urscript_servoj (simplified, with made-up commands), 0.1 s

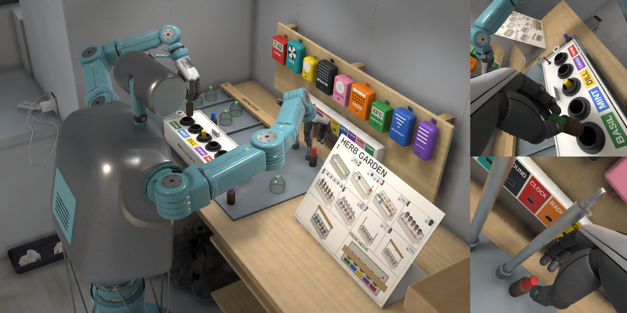R joints 110 -1 -92 44 68 -66 49, 735 -18 110, 0 0 -100, 100 0 0, 32, tips 15 23 124, 24 70 125, 6 70 125. L joints 137 81 -102 109 127 -81 -44, 435 326 197, 1 0 -100, -26 97 0, 7, tips 16 -35 124, 24 -57 125, 7 -57 126. Torso joints 172. Base. Camera -351 -1320 1193, 42 71 -57, 86 -50 1
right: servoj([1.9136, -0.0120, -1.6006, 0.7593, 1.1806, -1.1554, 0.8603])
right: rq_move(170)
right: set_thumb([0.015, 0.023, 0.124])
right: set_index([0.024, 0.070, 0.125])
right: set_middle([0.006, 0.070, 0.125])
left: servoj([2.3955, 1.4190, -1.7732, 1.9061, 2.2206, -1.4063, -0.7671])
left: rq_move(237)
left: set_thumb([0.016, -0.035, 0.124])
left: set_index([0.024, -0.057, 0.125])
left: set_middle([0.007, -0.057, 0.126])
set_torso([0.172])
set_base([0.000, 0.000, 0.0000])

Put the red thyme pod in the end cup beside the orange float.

right: servoj([1.9139, -0.0114, -1.6009, 0.7604, 1.1802, -1.1557, 0.8610])
left: servoj([2.3793, 1.4620, -1.7759, 1.9250, 2.2077, -1.4166, -0.7918])
left: rq_move(255)
left: set_thumb([0.016, -0.044, 0.122])
left: set_index([0.023, -0.053, 0.124])
left: set_middle([0.006, -0.052, 0.123])
